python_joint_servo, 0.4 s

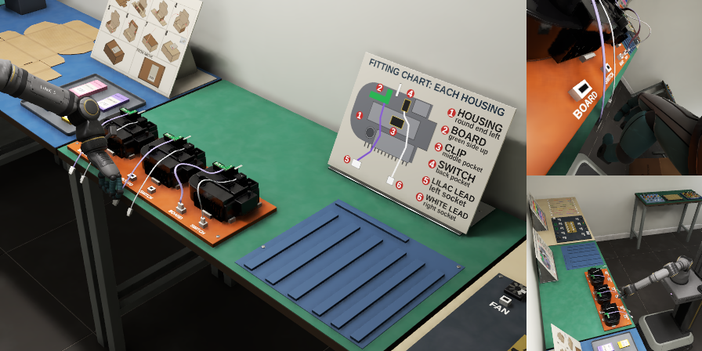R joints -36 64 -38 80 -2 60 102, 503 -30 0, -16 -3 -99, -6 -100 4, 15, tips 14 20 91, 14 59 92, 5 37 62. Torso joints 550. Base. Camera -292 -1432 1079, 57 61 -55, 73 -69 -1
arm.servo_j([-0.626, 1.125, -0.668, 1.405, -0.028, 1.055, 1.788])
arm.gripper.move(0.015)
arm.move_thumb(0.014, 0.020, 0.091)
arm.move_index(0.014, 0.059, 0.092)
arm.move_middle(0.005, 0.037, 0.062)
torso.move(0.550)
base.move(0.000, 0.000, 0.000)

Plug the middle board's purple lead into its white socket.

arm.servo_j([-0.603, 1.136, -0.656, 1.388, -0.016, 1.049, 1.776])
